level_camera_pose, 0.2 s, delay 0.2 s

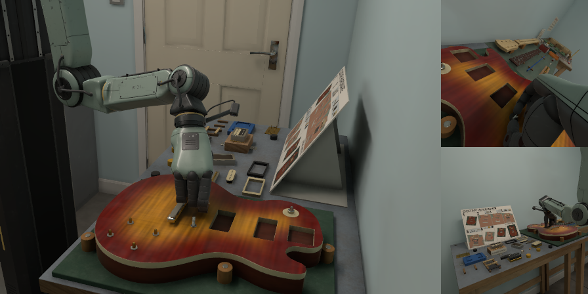R -15 439 712, 9 100 0, 1 0 -100, 5, tips 23 39 129, 24 72 130, 8 54 86, -14 50 77. Base. Camera 498, 2 39 92, 100 -5 0
R496610428509600500501500400005t500500500i500500500m500500500r500500500 B500500500

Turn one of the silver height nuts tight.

R496610428509600500501500400008t489499500i510502500r500500499
